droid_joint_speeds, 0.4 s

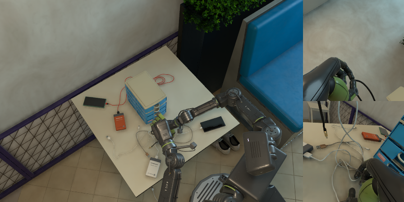R joints 77 27 -95 87 62 -40 53, 545 7 3, -12 29 -95, 92 39 1, 13, tips 17 27 106, 17 67 107, 7 43 71, -10 41 63, -21 39 58. L joints 120 62 -78 117 64 -42 50, 493 145 514, 71 -40 -58, -50 29 -81, 0, tips 18 -45 106, 18 -59 108, 7 -45 63, -10 -43 56, -22 -42 51. Torso joints 307. Base. Camera 83 658 1812, 33 -38 -86, -78 -63 -2

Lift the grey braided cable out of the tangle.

[0.07, 0.04, 0.04, 0.10, 0.05, -0.09, 0.01, 0.81, 0.000, 0.000, 0.000, 0.001, -0.003, 0.000, 0.000, 0.002, 0.010, 0.000, 0.000, 0.006, 0.000, 0.000, 0.000, -0.03, 0.19, 0.03, 0.34, 0.07, -0.10, 0.07, 1.00, 0.000, 0.000, 0.000, 0.000, 0.000, 0.000, 0.000, 0.000, 0.000, 0.000, 0.000, 0.000, 0.000, 0.000, 0.000, 0.000, 0.000, 0.000, 0.000]
